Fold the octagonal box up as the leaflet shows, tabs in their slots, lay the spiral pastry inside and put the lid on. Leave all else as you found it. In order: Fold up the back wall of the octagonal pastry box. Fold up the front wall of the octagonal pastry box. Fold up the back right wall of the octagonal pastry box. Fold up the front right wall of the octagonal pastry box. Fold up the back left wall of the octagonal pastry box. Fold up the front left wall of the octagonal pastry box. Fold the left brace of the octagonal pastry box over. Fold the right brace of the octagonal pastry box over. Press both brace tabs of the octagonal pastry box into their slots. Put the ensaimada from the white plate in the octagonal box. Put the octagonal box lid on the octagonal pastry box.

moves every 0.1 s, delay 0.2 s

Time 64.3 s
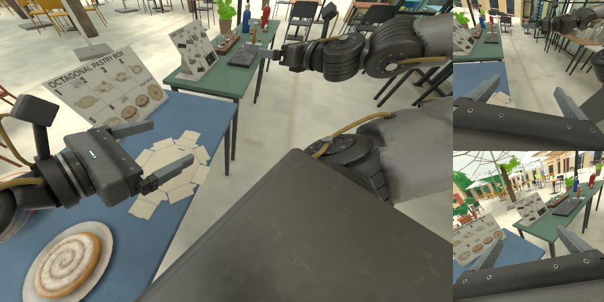C552 R536548390451519585587504550110e623510302 L472557298559533574576510435110e369534237

R494514499495498503500e504513509
R490520498493497504500e506520514
R486525497491495505500e506525517
R481531495489493506500e504528521
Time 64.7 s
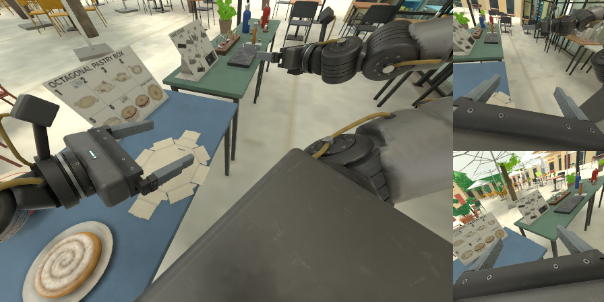C552 R535550390449520584586506550110e624512304 L472557298559533574576510435110e369534237

R475534493487492506500e503532525
R469537490485491506500e499536531
R462539485484489506500e497539534
R456540480483487506500e493540537
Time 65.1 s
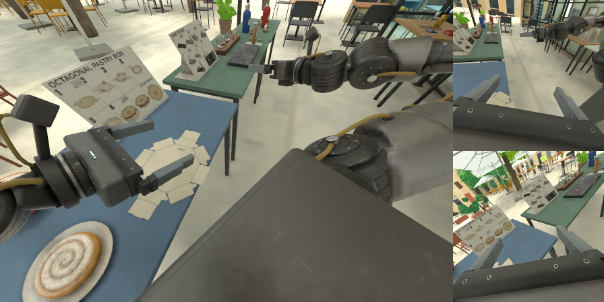C552 R527563388440528575580522556110e626524312 L472557298559533574576510435110e369534237

R450539474482485505500e487542541
R445538467482483504500e480540544
R443535461482481502500e472536546
R442532454482479500500e465531548
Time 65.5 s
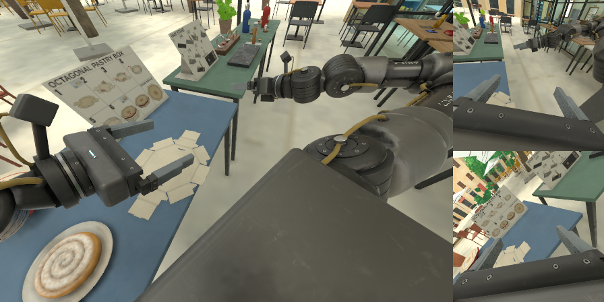C552 R510579380426538555567542561110e622540328 L472557298559533574576510435110e369534237

R443529449484478497500
R447526444485477494500
R453524441487477491500e445515545 Le500501500
R459521440489477489500e440505543
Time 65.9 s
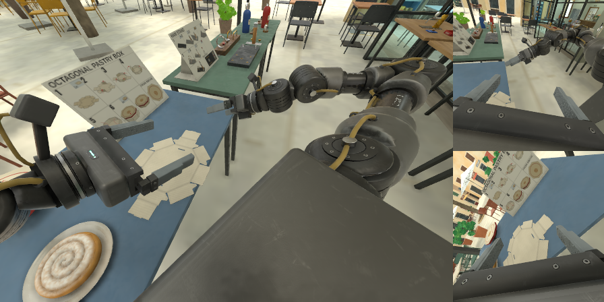C552 R487592362415547522549558565110e609553347 L472557298559533574576510435110e369534237

R468519442493477486500e435496538
R477520445495477484500e433490533
R486519450498479482500e432483527 Le500501500
R494519458501481480500e432476520
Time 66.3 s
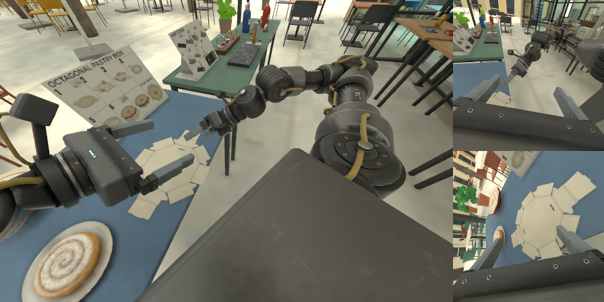C552 R470601338421560487536562570110e585557363 L472557298559533574576510435110e369534237

R500516467504483480500e436474514
R506515475507486479500e437469508
R510512483509488479500e440465502
R512510492511490480500e445465497
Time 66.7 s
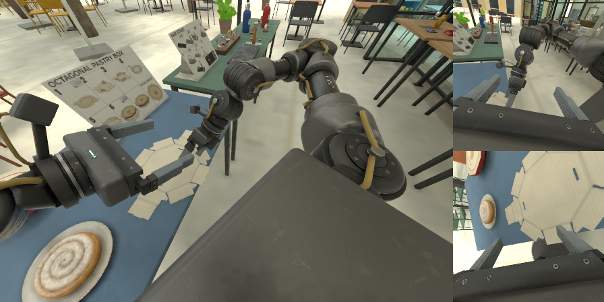C552 R467609321446578469531553579110e558549372 L472557298559533574576510435110e369534237

R513507499512492482500e452466493
R513504503512494483500e456468490
R512501506512496485500e461471488
R512500509512497487500e466473486
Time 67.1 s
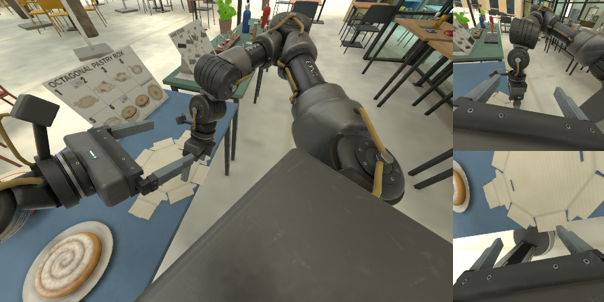C552 R471613317474594476531531590110e536535371 L472557298559533574576510435110e369534237

R510499510511498490500e473476486
R508497509510499492500
R506497507508499493500
R505497505505499495500
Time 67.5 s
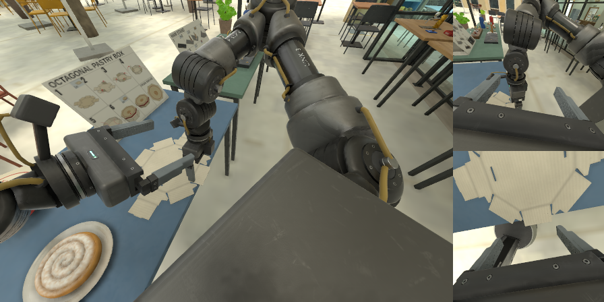C552 R476614320493599491530510595110e522524366 L472557298559533574576510435110e369534237

R502498503503500497500
R501499502
hold
hold
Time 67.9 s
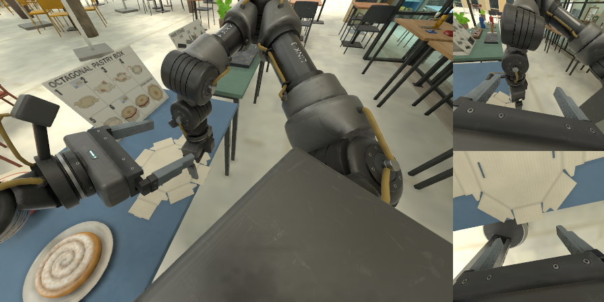C552 R478613322500600500530500595110e517520363 L472557298559533574576510435110e369534237

R500500500500500500493 L498503501500499500460
R500496500 L490519510497497501460
R500494499 L482536520494494501460
R500500499 L476546525493492502500
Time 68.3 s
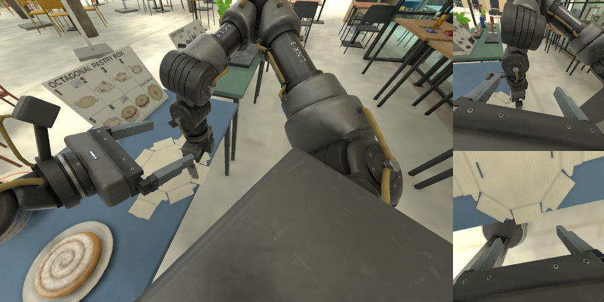C552 R478613323500600500530500595110e517520363 L471557299558533574576510436110e369535237

R500509500 L475548526493491502460e497534503
R500513500 L475548525493491502460
R500514500 L476547525493491502460
R500514500 L475549525492492502460
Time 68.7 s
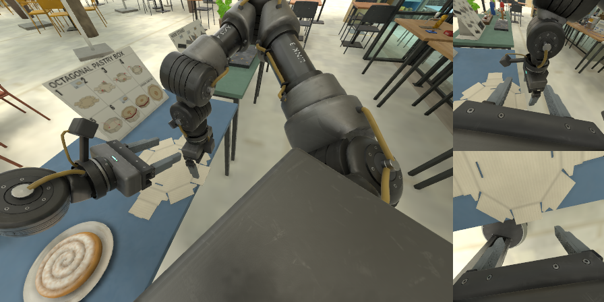C552 R478614323501600500530500595103e517521363 L462577309549542576583506444059e367549238

R500514500500500501500 L475548525493492502463
R500514500e498509501 L475549525493491502500
R501514500 L476547524493491502500
R500513500 L476547524492491502500
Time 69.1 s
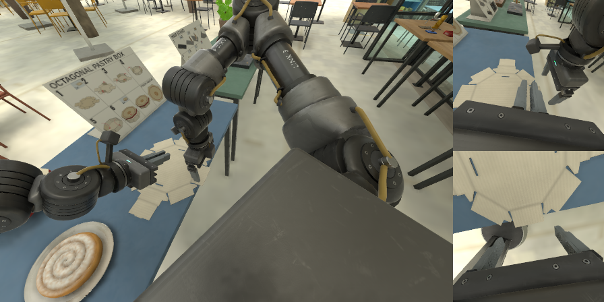C552 R478620322500600500530500595103e514526364 L451597319539551576588502453001e367564238

R500513500 L477547523493491502500e508520505
R500514500 L481551518493492502500
R500513500 L486550512493492502500
R500508499 L493533506
